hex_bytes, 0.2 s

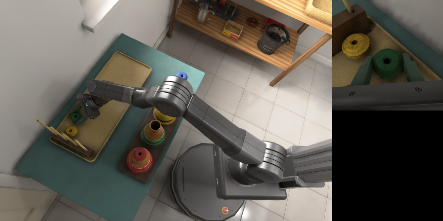R -303 963 350, -70 61 -36, -45 0 89, 50. Base. Camera 991, 12 91 39, 99 -13 0

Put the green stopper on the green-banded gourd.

8197FF7EA7F98067F8A19800800800
